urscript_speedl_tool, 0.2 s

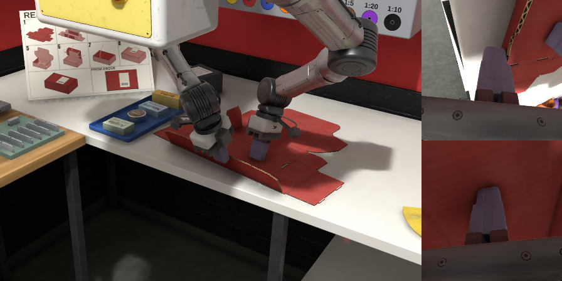R 144 686 1291, -22 94 -25, -62 -34 -71, 0. L 41 638 1190, 32 92 24, 61 -39 69, 0. Camera 701, 1 45 89, 100 -3 0

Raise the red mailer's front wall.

speedl(in_tool([0.000, 0.000, 0.000, 0.00, 0.00, 0.00]), a=5) # right
rq_move(252) # right
speedl(in_tool([-0.001, 0.143, 0.042, -0.28, 0.28, 0.02]), a=5) # left
rq_move(255) # left
